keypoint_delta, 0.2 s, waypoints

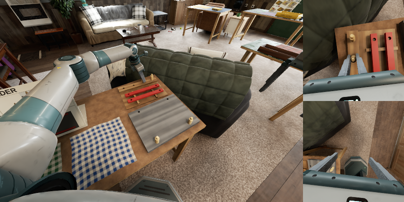R 494 309 280, 0 100 0, 44 0 -90, 128. L -67 539 706, 24 96 14, 50 0 -87, 20. Base. Head 9 48. Camera 1386, 0 75 67, 100 0 0

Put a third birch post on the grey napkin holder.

R499500500501499499501499499 L499447501492500515511500481 B500500500 E500500
